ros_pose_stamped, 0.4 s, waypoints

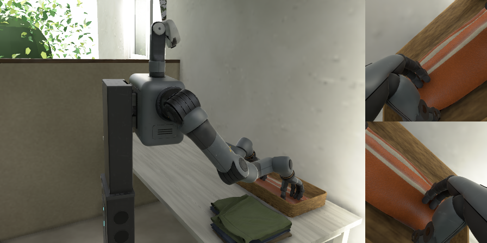R 677 -135 847, -1 0 -100, 97 23 -1, 53, tips 17 11 123, 27 81 125, 6 81 124, -15 78 121. L 642 70 848, -1 -1 -100, -99 -12 1, 52, tips 17 -12 124, 27 -81 125, 6 -80 124, -15 -78 121. Base. Camera -267 -1137 1548, 34 90 -27, 94 -35 4
right_pose: {position: {x: 0.6774, y: -0.1345, z: 0.8468}, orientation: {x: -0.622, y: -0.783, z: 0.003, w: 0.001}}
right_gripper: {position: 0.0533}
right_thumb: {thumb_x: 0.0168, thumb_y: 0.0112, thumb_z: 0.1231}
right_index: {index_x: 0.0267, index_y: 0.0813, index_z: 0.1246}
right_middle: {middle_x: 0.0056, middle_y: 0.0807, middle_z: 0.1243}
right_ring: {ring_x: -0.0154, ring_y: 0.0782, ring_z: 0.1213}
left_pose: {position: {x: 0.6417, y: 0.0695, z: 0.8483}, orientation: {x: 0.749, y: -0.663, z: 0.000, w: 0.004}}
left_gripper: {position: 0.0524}
left_thumb: {thumb_x: 0.0166, thumb_y: -0.0117, thumb_z: 0.1237}
left_index: {index_x: 0.0267, index_y: -0.0809, index_z: 0.1245}
left_middle: {middle_x: 0.0056, middle_y: -0.0803, middle_z: 0.1242}
left_ring: {ring_x: -0.0154, ring_y: -0.0781, ring_z: 0.1212}
base: {forward: 0.0000, left: 0.0000, turn_left: 0.000}

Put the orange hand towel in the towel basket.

right_pose: {position: {x: 0.6767, y: -0.1338, z: 0.8501}, orientation: {x: -0.622, y: -0.783, z: 0.003, w: -0.001}}
right_gripper: {position: 0.0509}
right_thumb: {thumb_x: 0.0170, thumb_y: 0.0127, thumb_z: 0.1233}
right_index: {index_x: 0.0267, index_y: 0.0803, index_z: 0.1248}
right_middle: {middle_x: 0.0056, middle_y: 0.0805, middle_z: 0.1243}
right_ring: {ring_x: -0.0160, ring_y: 0.0797, ring_z: 0.1214}
left_pose: {position: {x: 0.6408, y: 0.0694, z: 0.8522}, orientation: {x: 0.748, y: -0.663, z: 0.000, w: 0.004}}
left_gripper: {position: 0.0505}
left_thumb: {thumb_x: 0.0167, thumb_y: -0.0134, thumb_z: 0.1236}
left_index: {index_x: 0.0270, index_y: -0.0802, index_z: 0.1247}
left_middle: {middle_x: 0.0056, middle_y: -0.0812, middle_z: 0.1241}
left_ring: {ring_x: -0.0160, ring_y: -0.0799, ring_z: 0.1209}
